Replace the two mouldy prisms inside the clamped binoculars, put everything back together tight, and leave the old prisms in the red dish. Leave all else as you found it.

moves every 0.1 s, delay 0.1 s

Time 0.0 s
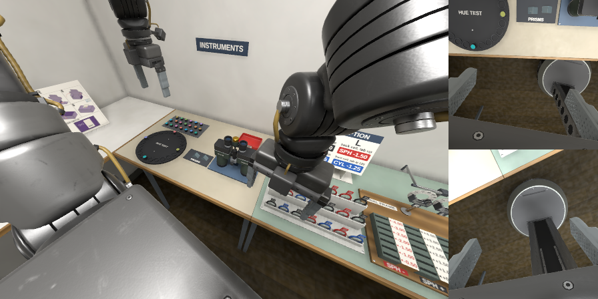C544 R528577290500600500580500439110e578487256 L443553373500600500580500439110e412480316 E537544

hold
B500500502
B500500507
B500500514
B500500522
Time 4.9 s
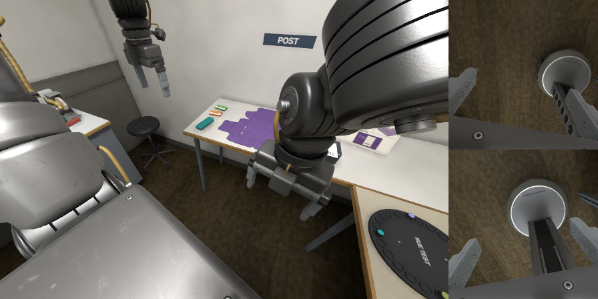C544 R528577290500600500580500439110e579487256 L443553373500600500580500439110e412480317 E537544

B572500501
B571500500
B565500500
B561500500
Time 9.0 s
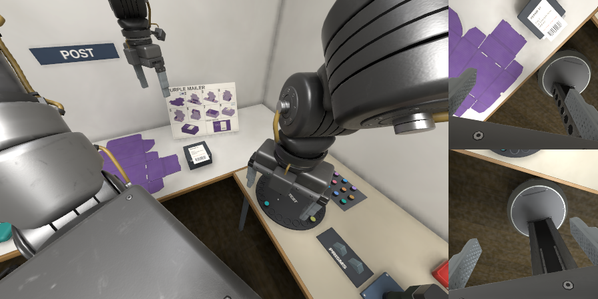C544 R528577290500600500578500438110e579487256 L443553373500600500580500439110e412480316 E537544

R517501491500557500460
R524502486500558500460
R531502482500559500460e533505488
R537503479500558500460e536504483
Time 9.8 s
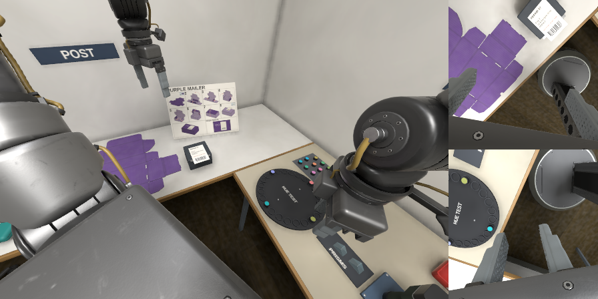C544 R552579276500600501436500423040e607493243 L443553373500600500580500439110e412480316 E537544

R549504472499550500500e539508460
R548504472500549499500e536509457
R548504472500548499500e533510454
R547504472500547500500e531513452
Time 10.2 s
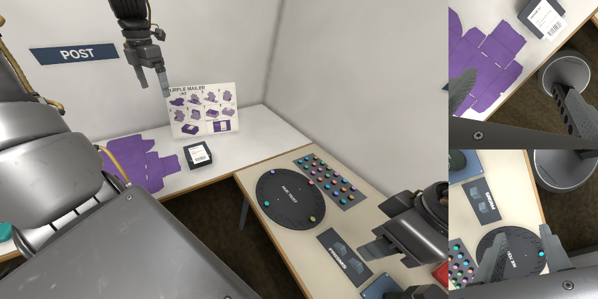C544 R572581265500600500401500483040e623496225 L443553373500600500580500439110e412480316 E537544

R548505472499547500500e525510450
R549505472499548500500e519506446
R549504473499548499500e512502446
R548504473500550499500e509505447
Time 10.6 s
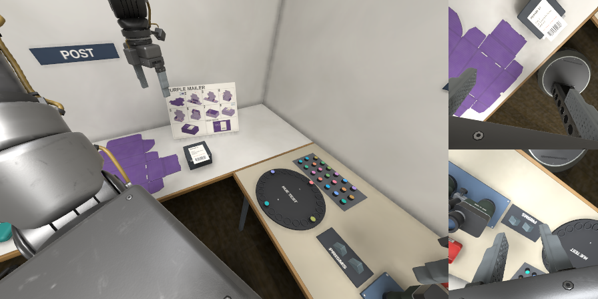C544 R592583253499600500412499548040e632500203 L443553373500600500580500439110e412480316 E537544

R547504473500553499500e506507450
R547505473500555499500e505509453
R545505475499557499500e506513460
R542505478499558499500e507517467
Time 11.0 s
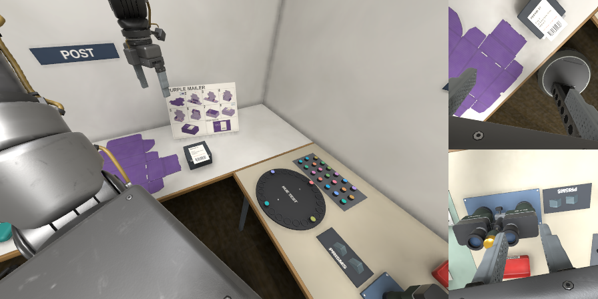C544 R611585242499600500469499595040e635505183 L443553373500600500580500439110e412480317 E537544

R536504482499558499500e506517475
R529504485500558499500e503513480
R520503489500558499500
R512502494500554499500
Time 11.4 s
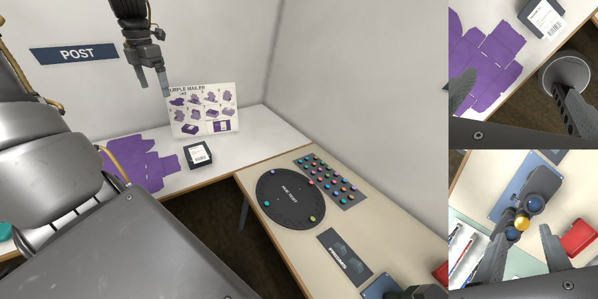C544 R624587235499600500548500588040e636511174 L443553373500600500580500439110e412480316 E537544

R506502497499536499500
hold
hold
hold
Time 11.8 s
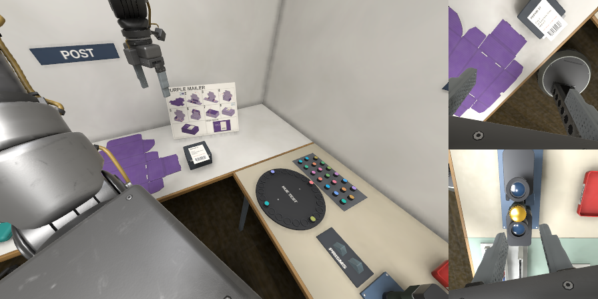C544 R627588234500600500580500560040e637512174 L443553373500600500580500439110e412480316 E537544

hold
R499502500500522500497
R498505500500545500500e500500501
R496510501500557500500e501501503
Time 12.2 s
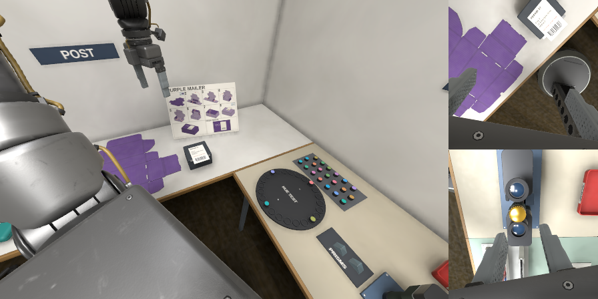C544 R627588234500600500590500544038e637512174 L443553373500600500580500439110e412480317 E537544

R495514502500557500500e503504503
R494517501500558501500e504507504
R495518501500555501500e505507504
R497520500500545500500
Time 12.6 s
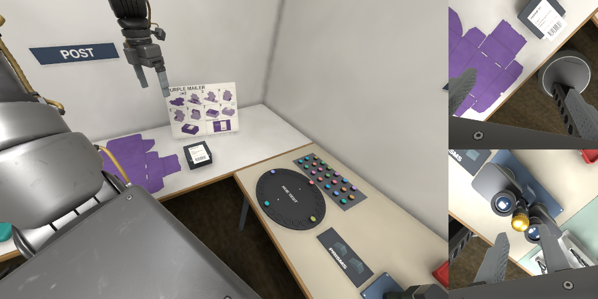C544 R625594234500600500594500466037e639514176 L443553373500600500580500439110e412480316 E537544

R499522500500532500500
R499519500500517500500
R500513500
R500508500
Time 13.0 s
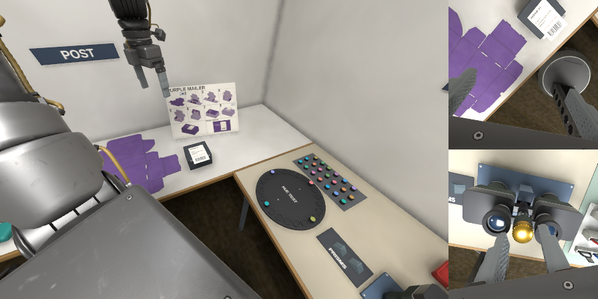C544 R624602234500600500574500433037e641518178 L443553373500600500580500439110e412480317 E537544

R500504500501500500463
hold
hold
hold
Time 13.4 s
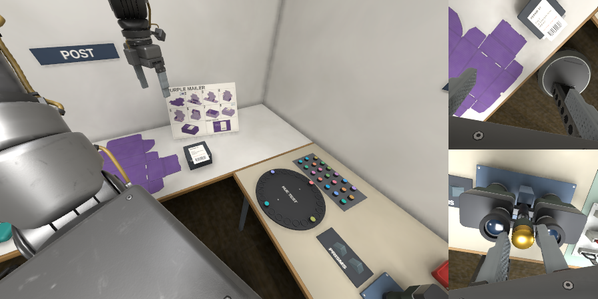C544 R624604234500600500574501433025e641519178 L443553373500600500580500439110e412480317 E537544

R500499500
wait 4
R500498500
hold
hold
R500498500500477500500
R500498500500454500500e498496501
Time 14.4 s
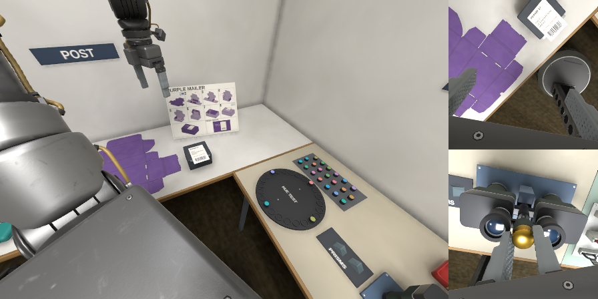C544 R624604234499600500580501440025e641519178 L443553373500600500580500439110e412480317 E537544

R500498500500440500500
R500498500500440499500
R500498500501440500500
R500498500501441500500e499500500
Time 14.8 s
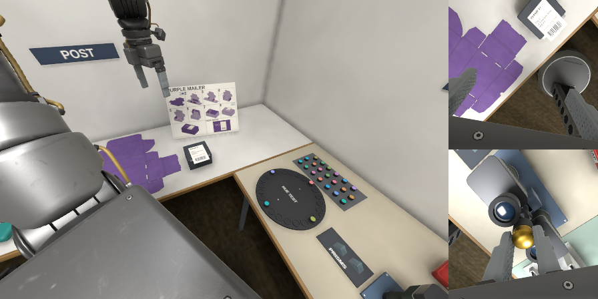C544 R624604234499600500598501518024e641519178 L443553373500600500580500439110e412480316 E537544

R500498500501440500500
R500498500500441499500
R500498500500441499500e500499500
R500498500501440500500
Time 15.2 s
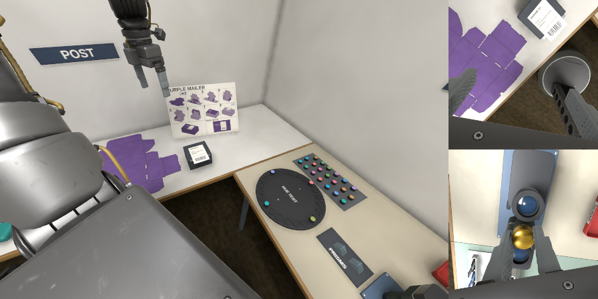C544 R624604234500600500553500585024e641519178 L443553373500600500580500439110e412480316 E537544

R500498500501441500500e499499498
R500498500501440500500
R500498500501440499500
R500498500501440500500e500500499
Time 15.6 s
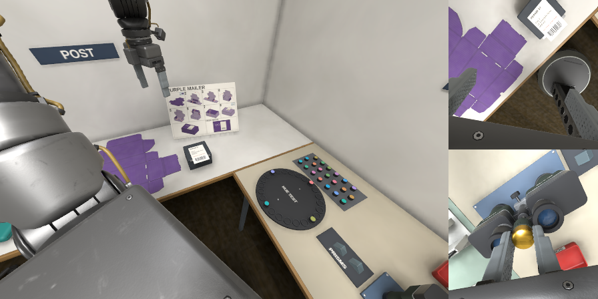C544 R624603234500600500473500596024e641519178 L443553373500600500580500439110e412480316 E537544

R500498500501441500500
R500498500501440500500
R500498500501441500500e499500498
R500498500501440500500
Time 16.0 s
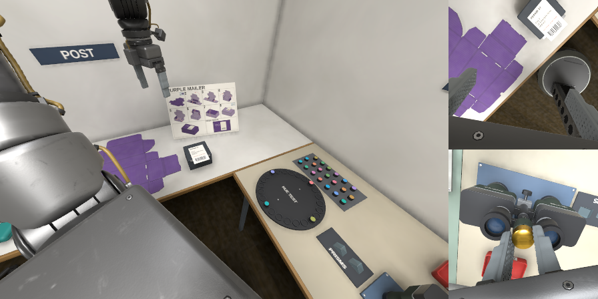C544 R624604234500600500411500545024e641519178 L443553373500600500580500439110e412480316 E537544

R500498500501441500500
R500498500500441500500e501501498
R500498500500441500500
R500498500500441500500e499498499
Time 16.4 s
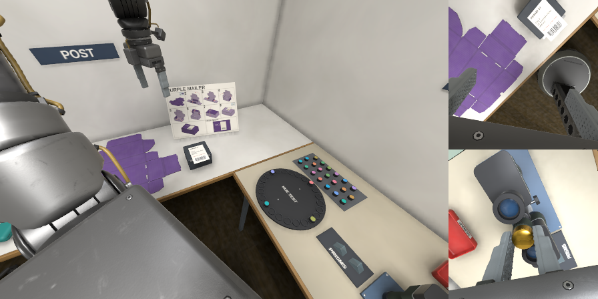C544 R624603234500600500407500464024e642520178 L443553373500600500580500439110e412480316 E537544

R500498500500441500500
R500498500500440500500
R500498500500441500500e500499499
R500498500500440500500
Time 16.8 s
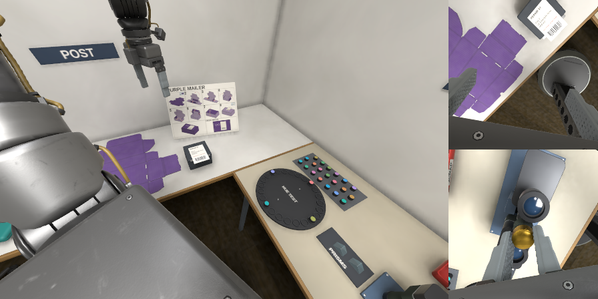C544 R624603234500600500463500407024e642520178 L443553373500600500580500439110e412480316 E537544

R500498500500441500500
R500498500500444500500e499498500
R500498500500464500500
R500498500500485500500
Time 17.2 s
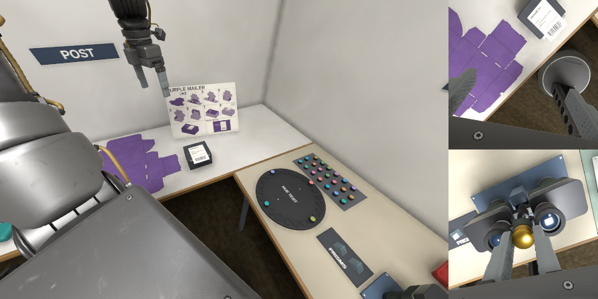C544 R624603234500600500534500406024e641520178 L443553373500600500580500439110e412480316 E537544

hold
hold
R500498500500500500510
R500498500500500500509
hold
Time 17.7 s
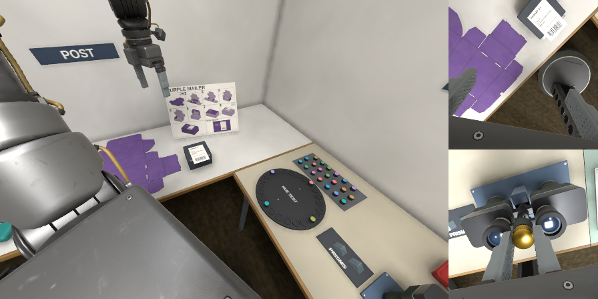C544 R624603234500600500536500407025e641520178 L443553373500600500580500439110e412480316 E537544

hold
R499500499500504500500
R499500500500525500500
R500500500500548501500
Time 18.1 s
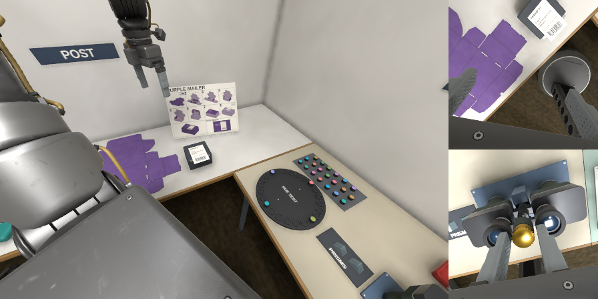C544 R624603234500600500524500403033e642520178 L443553373500600500580500439110e412480317 E537544

R500500500500561501500e499499500
R500500499500564500500
R500500500499564500500
R500500500499564500500e500499501
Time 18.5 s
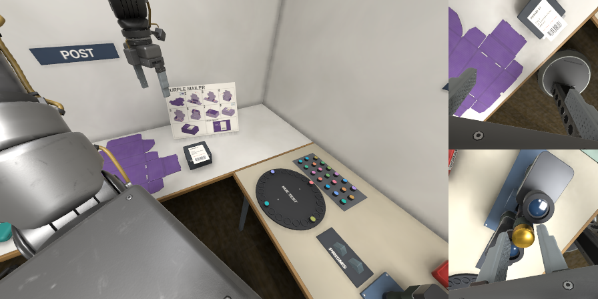C544 R624603234500600500442500419033e642520178 L443553373500600500580500439110e412480317 E537544

R500500500500564500500
R500500500500563500500e499498499
R500500499500564500500
R500500500500565500500
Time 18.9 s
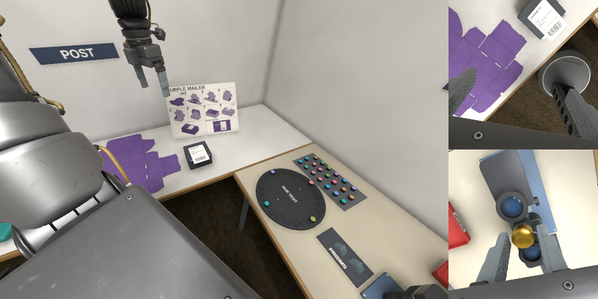C544 R624603234500600500400500495033e641519178 L443553373500600500580500439110e412480316 E537544

R500500500500564500500e499499501
R500500500499564500500
R500500500499564500500
R500500500500563500500e499498500
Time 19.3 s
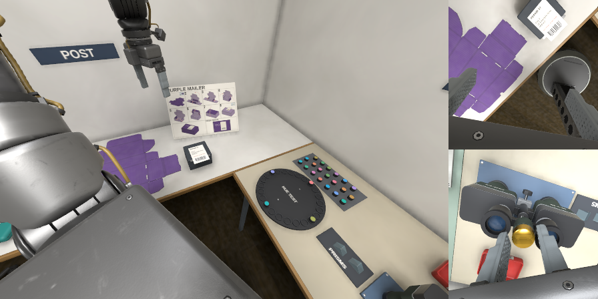C544 R624603234500600500434500575033e641519178 L443553373500600500580500439110e412480316 E537544

R500500500500563500500
R500500500500563500500
R499500500500564500500e499499500
R500500500500564500500
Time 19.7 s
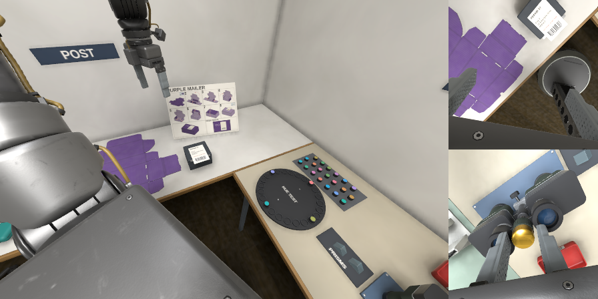C544 R624603234500600501516500599033e641519178 L443553373500600500580500439110e412480317 E537544

R500500500499564500500
R500500500499564500500e501498500
R500500500500564500500
R500499500500564500500e499497499
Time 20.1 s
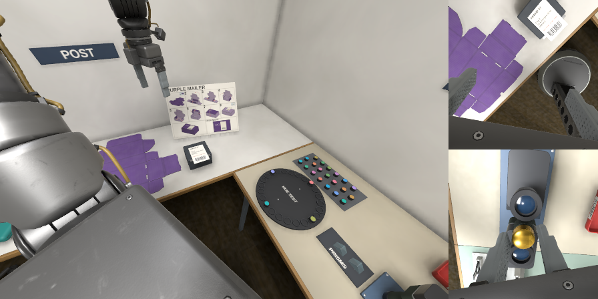C544 R624603234500600500587500550033e641519178 L443553373500600500580500439110e412480316 E537544

R500500499500565500500
R500500500500564500500
R499500500500564501500e499499500
R500500500500560501500
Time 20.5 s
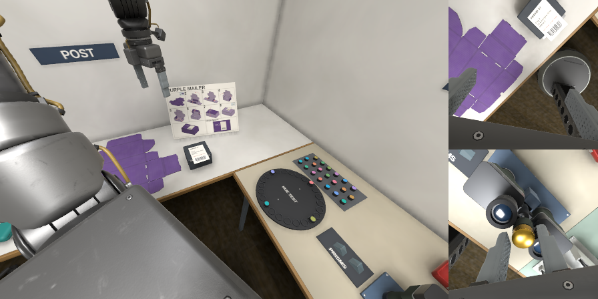C544 R624603234500600500593500463033e641518178 L443553373500600500580500439110e412480316 E537544

R500500500500540500500
R500500500500518500467
hold
hold
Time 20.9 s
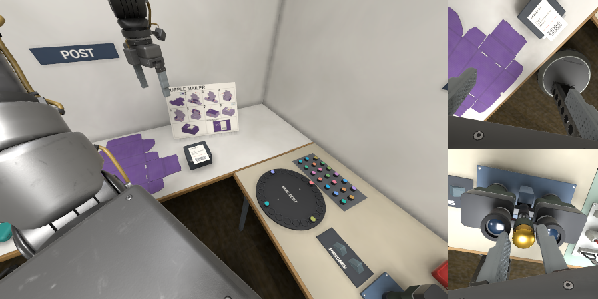C544 R624603234500600500573500432028e641518178 L443553373500600500580500439110e412480316 E537544

hold
R500500500500500500500
hold
R500500500500496500500
R500500500500477500500
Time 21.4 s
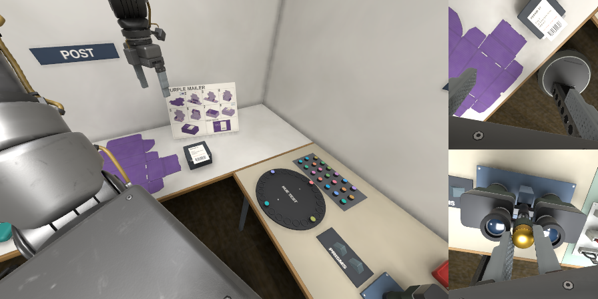C544 R624603234500600500574500433025e641518178 L443553373500600500580500439110e412480316 E537544

R500499500500455500500e499498500
R500499500500444500500
R500499500500441500500
R500499500500441500500e501500500
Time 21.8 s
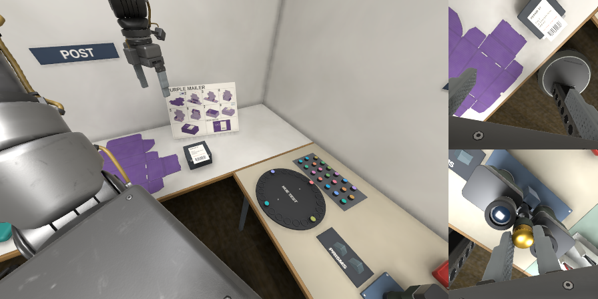C544 R624603234500600500600500497025e641518178 L443553373500600500580500439110e412480316 E537544

R500499500501440500500
R500499500501441500500e499499499
R500499500500441500500
R500499500500440500500
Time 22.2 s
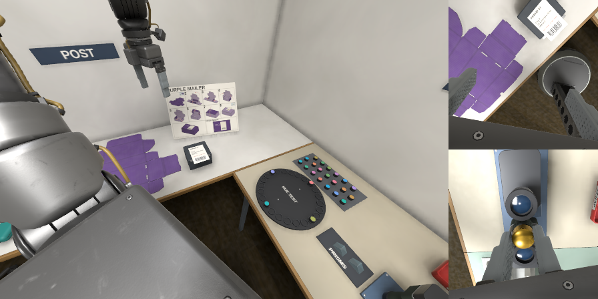C544 R624603234500600500569500572025e641518178 L443553373500600500580500439110e412480317 E537544

R500499500500441500500e500500500
R500499500501440500500
R500499500501440500500e499499499
R500499500501440500500
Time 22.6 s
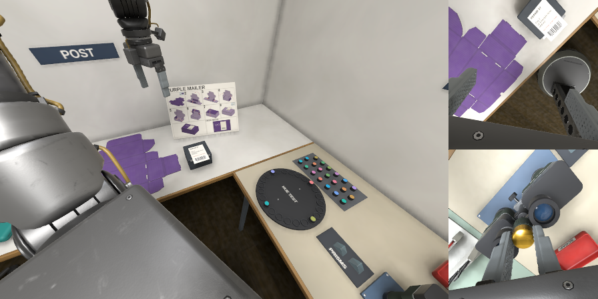C544 R624603234499600500494500600025e641519178 L443553373500600500580500439110e412480316 E537544

R500499500501440500500
R500499500501440500500e500501499
R500499500501441500500
R500499500501440500500
